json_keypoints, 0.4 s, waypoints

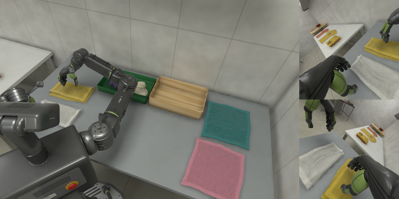R 541 -213 140, -4 3 -100, 60 80 0, 58, tips 15 10 124, 21 83 126, 4 83 125, -13 83 122, -27 85 109. L 447 -5 152, 4 -16 -99, -96 -26 1, 57, tips 15 -11 124, 21 -82 125, 4 -83 125, -13 -84 122, -28 -86 109. Base. Camera -428 -139 972, 56 -37 -74, -53 -85 3
{"right": {"points": [545.6, -216.8, 259.5, 517.4, -244.4, 139.7, 563.7, -182.0, 139.6], "thumb": [14.7, 10.3, 124.4], "index": [20.9, 83.0, 125.6], "middle": [4.2, 83.0, 125.1], "ring": [-12.7, 82.9, 121.8], "little": [-27.3, 85.4, 109.5]}, "left": {"points": [442.1, 14.4, 270.5, 409.5, -15.4, 152.5, 483.9, 4.9, 152.0], "thumb": [15.1, -10.5, 124.1], "index": [20.9, -82.5, 125.1], "middle": [3.6, -82.8, 125.3], "ring": [-12.8, -83.6, 121.7], "little": [-27.9, -85.6, 109.2]}, "base": [0.0, 0.0, 0.000]}

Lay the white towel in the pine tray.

{"right": {"points": [532.9, -136.8, 185.4, 497.1, -161.7, 67.1, 531.0, -91.9, 67.6], "thumb": [14.8, 10.4, 124.5], "index": [20.8, 83.1, 125.6], "middle": [4.2, 82.4, 125.0], "ring": [-12.6, 83.1, 121.9], "little": [-26.9, 84.8, 109.4]}, "left": {"points": [455.4, -38.9, 183.1, 422.5, -68.2, 65.1, 496.6, -48.5, 64.4], "index": [20.8, -82.6, 125.1], "ring": [-12.8, -83.7, 121.7], "little": [-27.9, -85.7, 109.2]}, "base": [0.1, 0.1, 0.000]}
